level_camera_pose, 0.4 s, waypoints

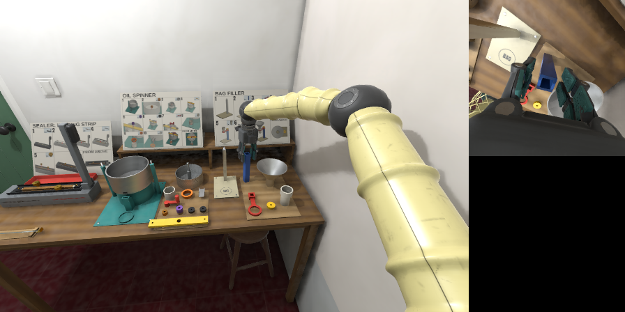R 63 510 828, 0 100 0, 92 0 39, 51. Camera 666, 0 52 85, 100 0 0
R516627457500600500592500539051

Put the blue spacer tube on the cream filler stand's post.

R516627457501600500592500539000
